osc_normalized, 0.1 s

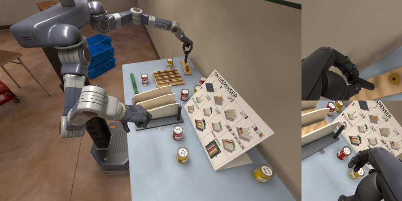R 337 -439 245, -1 0 -100, 86 51 -1, 59, tips 15 10 124, 24 83 125, 7 83 125, -10 40 66, -21 39 59. L 696 392 133, 0 1 -100, -98 -18 0, 11, tips 15 -33 124, 24 -59 125, 6 -60 126, -10 -42 57, -22 -41 52. Base. Camera 417 -791 720, -4 72 -69, 100 0 -5

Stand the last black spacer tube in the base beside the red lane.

[0.000, 0.000, 0.000, 0.000, 0.000, 0.000, -0.22, 0.000, 0.000, 0.000, 0.000, 0.000, 0.000, 0.000, 0.000, 0.000, 0.000, 0.000, 0.000, 0.000, 0.000, 0.000, -0.049, -0.098, 0.058, 0.000, 0.000, 0.000, 1.00, 0.000, 0.000, 0.000, 0.000, 0.000, 0.000, 0.000, 0.000, 0.000, 0.000, 0.000, 0.000, -0.002, -0.006, -0.005, 0.000, 0.000, 0.000]
